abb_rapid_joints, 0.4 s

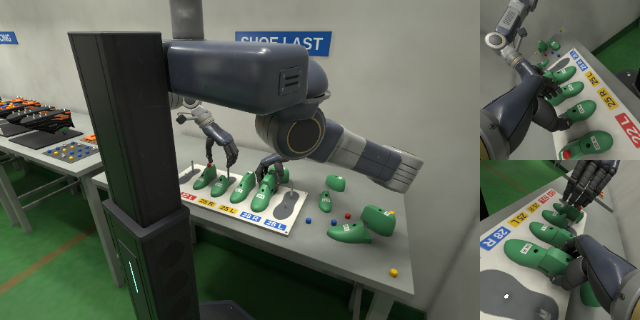R joints 30 65 -95 91 98 -66 -49, 353 10 50, -15 -4 -99, -28 96 0, 42, tips 15 19 124, 21 75 126, 4 76 126, -12 73 122, -27 72 109. L joints 93 80 -106 139 91 -55 -33, 250 156 130, -1 0 -100, -27 96 0, 60, tips 15 -9 125, 21 -84 125, 4 -84 125, -13 -85 122, -28 -87 109. Torso joints 592. Base. Camera -311 -438 545, 67 59 -45, 66 -75 0
T_ROB_R: MoveAbsJ [29.8,64.7,-94.7,90.6,97.9,-65.8,-49.0], vmax, fine, tool0;
T_ROB_R: g_MoveTo 41.9;
T_ROB_R: Set_thumb [14.7,18.6,124.4];
T_ROB_R: Set_index [21.0,75.3,125.7];
T_ROB_R: Set_middle [4.0,75.6,125.7];
T_ROB_R: Set_ring [-12.2,73.1,121.7];
T_ROB_R: Set_little [-27.3,72.0,109.5];
T_ROB_L: MoveAbsJ [92.5,80.3,-106.1,139.0,90.7,-54.6,-32.7], vmax, fine, tool0;
T_ROB_L: g_MoveTo 60.2;
T_ROB_L: Set_thumb [15.1,-9.2,124.5];
T_ROB_L: Set_index [21.3,-84.5,125.3];
T_ROB_L: Set_middle [3.7,-84.3,125.4];
T_ROB_L: Set_ring [-12.5,-84.9,121.6];
T_ROB_L: Set_little [-27.7,-87.3,109.1];
Set_torso [591.6];
Set_base [0.0,0.0,0.0];

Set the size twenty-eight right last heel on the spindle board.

T_ROB_R: MoveAbsJ [29.8,63.6,-95.3,89.8,97.2,-65.3,-49.9], vmax, fine, tool0;
T_ROB_R: g_MoveTo 26.6;
T_ROB_R: Set_thumb [16.7,49.7,115.3];
T_ROB_R: Set_index [20.4,56.3,121.7];
T_ROB_R: Set_middle [4.4,66.7,123.6];
T_ROB_R: Set_ring [-11.8,68.1,120.6];
T_ROB_R: Set_little [-27.3,71.9,109.5];
T_ROB_L: Set_thumb [15.2,-8.6,124.6];
T_ROB_L: Set_index [21.3,-84.7,125.3];
T_ROB_L: Set_middle [3.8,-84.5,125.4];
T_ROB_L: Set_ring [-12.5,-85.2,121.6];
T_ROB_L: Set_little [-27.3,-86.7,108.8];
Set_base [-0.2,0.0,0.0];
